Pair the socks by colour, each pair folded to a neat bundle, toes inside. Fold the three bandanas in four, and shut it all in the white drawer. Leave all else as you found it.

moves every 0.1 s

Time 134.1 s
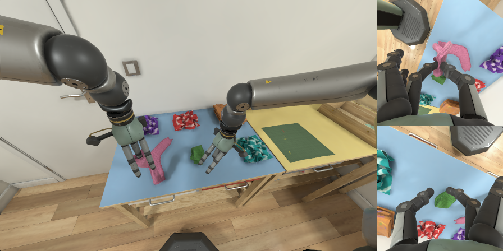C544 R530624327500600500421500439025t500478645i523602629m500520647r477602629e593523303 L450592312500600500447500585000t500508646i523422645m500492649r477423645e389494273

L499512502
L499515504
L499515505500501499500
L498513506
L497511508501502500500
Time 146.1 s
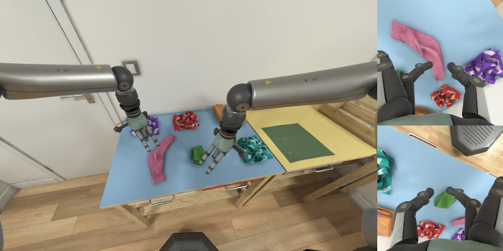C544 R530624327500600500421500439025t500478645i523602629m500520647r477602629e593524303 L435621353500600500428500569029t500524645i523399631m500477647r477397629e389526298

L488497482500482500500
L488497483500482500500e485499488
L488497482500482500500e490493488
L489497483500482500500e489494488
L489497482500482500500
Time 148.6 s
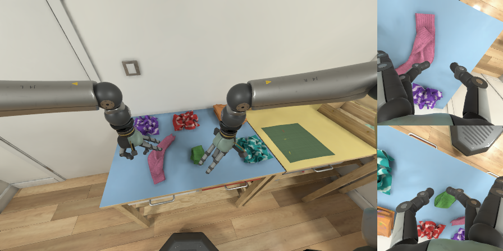C544 R530624327500600500421500439025t500478645i523602629m500520647r477602629e594524303 L436625330500600500411500454041t500530645i523399631m500471647r477397629e379529291

L518513496500483500500
L517514496500483500500
L515514496500483500500e510507511
L513515496501482499500e509508509
L513516496501483499500
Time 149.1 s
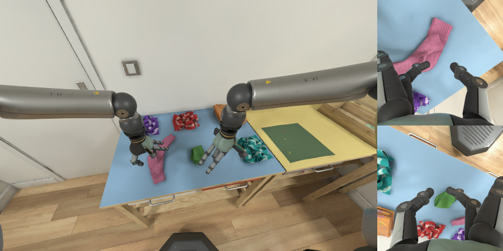C544 R530624327500600500421500439025t500478645i523602629m500520647r477602629e593523303 L445633329500600500431500427041t500530645i523399631m500471647r477397629e384534297

L512516496500484500500
L512517496500483500500
L511520496500484500500
L509522496500486500500
L505523497500490499500
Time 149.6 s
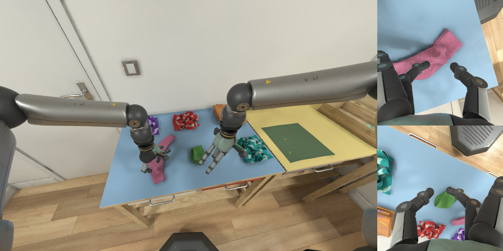C544 R530624327500600500421500439025t500478645i523602629m500520647r477602629e593523303 L451644327500600500456500410041t500530645i523399631m500471647r477397629e389541303

L502522499501495499500
L500518499
L500513499e504505503
L500507499e503501502
Le502501501
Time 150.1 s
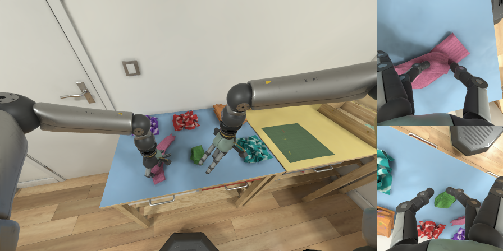C544 R530624327500600500421500439025t500478645i523602629m500520647r477602629e593524303 L452654327500600501460501408041t500530645i523399631m500471647r477397629e391546304

hold
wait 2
Lt500497500i500498498m500502500
Lt500494500m500505500
hold
Lt500494500m500505500
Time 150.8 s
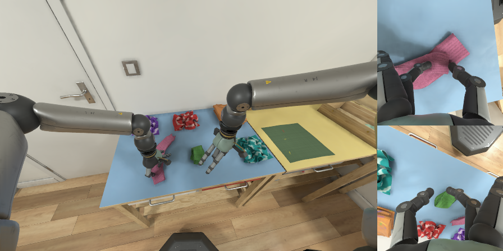C544 R530624327500600500421500439025t500478645i523602629m500520647r477602629e593524303 L451654327500600501460501408032t500525645i523400632m500475647r477397629e390546304

Lt500494500m500505500
Lt500494500m500505500
Lt500494500m500505500
Lt500494500m500505500
Lt500494500m500505500
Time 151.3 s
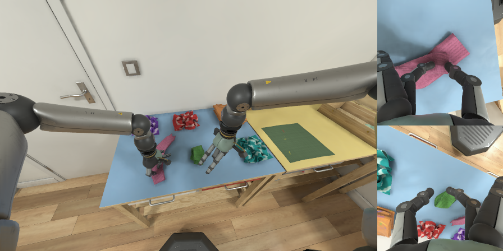C544 R530624327500600500421500439025t500478645i523602629m500520647r477602629e593524303 L451654327500600501460501408017t500517645i523400632m500482647r477397629e390546304

Lt500494500m500505500
Lt500494500m500505500
Lt500494500m500505500
Lt500494500m500505500
Lt500494500m500506500
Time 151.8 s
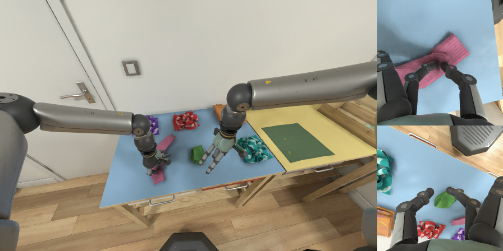C544 R530624327500600500421500439025t500478645i523602629m500520647r477602629e593524303 L451654327500600501460501408002t500509645i523400632m500489647r477397629e390546304

Lt500494500m500506500
Lt500494500m500506500
Lt500494499m500508499
Lt500490495i500498498m500513494r500501501
Lt500478488i500501500m500532482r500504503
Lt500468479i500503503m500545467r500506505
Lt500465476i500505504m500548462r500506505
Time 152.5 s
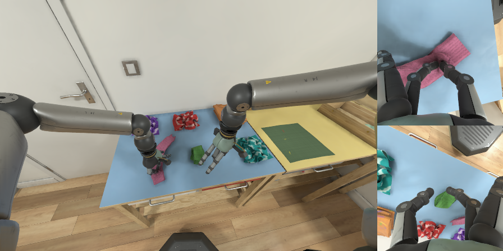C544 R530624327500600500421500439025t500478645i523602629m500520647r477602629e593524303 L451654327500600501460501408000t500507647i523403634m500490648r477401632e390546304

Li500505504r500506505
Li500505504r500506505
Li500504503r500507505
Li500503502r500506504
hold
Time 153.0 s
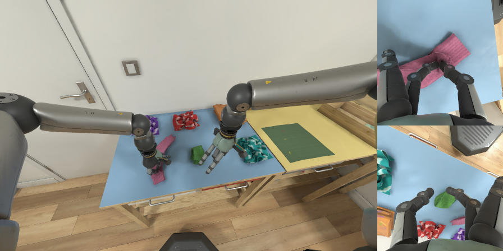C544 R530624327500600500421500439025t500478645i523602629m500520647r477602629e593524303 L451654327500600501460501408000t500507646i523410639m500491648r477410639e390546304

Lr500504502
Li500502501r500504502
Lr500504502
Li500503502r500505502
Li500503502r500505502
Lr500505502
Li500501500r500504502
hold
Li500501500
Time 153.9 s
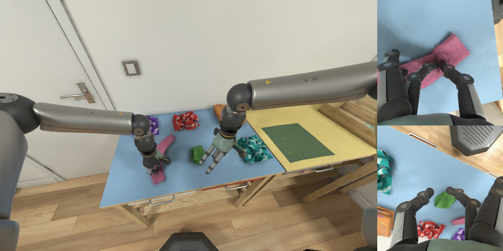C544 R530624327500600500421500439025t500478645i523602629m500520647r477602629e593524303 L451654327500600501460501408000t500507646i523415642m500491648r477422645e390546304

Li500503501
Li500504502
Li500504502
Li500504502
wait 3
Li500501500m500547463
hold
hold
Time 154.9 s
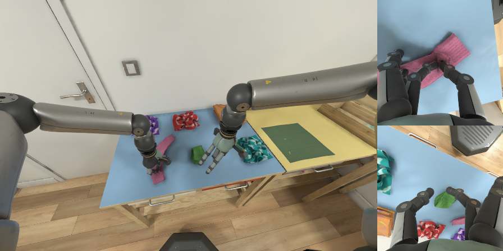C544 R530624327500600500421500439025t500478645i523602629m500520647r477602629e593524303 L451654327500600501460501408000t500507646i523422645m500491648r477423645e390546304

hold
hold
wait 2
L500496500
L500492500
L500488501
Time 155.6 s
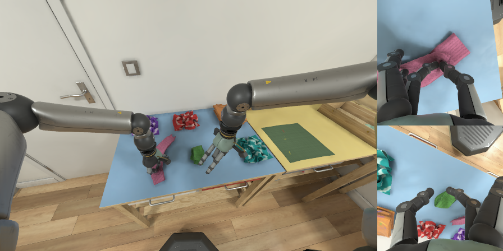C544 R530624327500600500421500439025t500478645i523602629m500520647r477602629e593524303 L451652327501600501460501408000t500507646i523422645m500491648r477423645e390546304

L500486502
L500484503499500501500
L500485502
L500488502
L499491501
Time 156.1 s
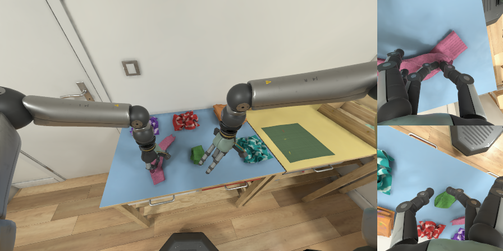C544 R530624327500600500421500439025t500478645i523602629m500520647r477602629e593524303 L451645328500600500460500408000t500507646i523422645m500491648r477423645e390542303

L500495500
hold
hold
hold
L500499499
